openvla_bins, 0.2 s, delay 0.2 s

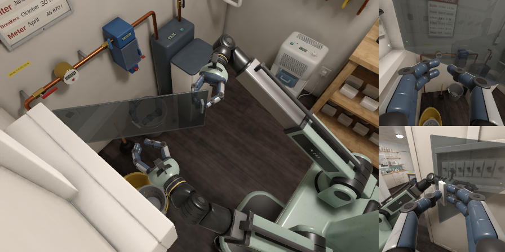R 42 -67 752, -31 84 -45, -95 -27 13, 6, tips 0 -8 144, 12 15 148, -12 15 148. L -141 62 769, -63 -62 47, 77 -56 29, 13, tips 0 19 144, 12 -12 145, -12 -12 145. Camera 1951, 1 -48 -88

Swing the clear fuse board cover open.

140 115 139 132 142 149 60 128 121 128 128 135 127 128 134 127 129 114 121 133 121 127 0 128 129 129 128 127 129 128 127 129
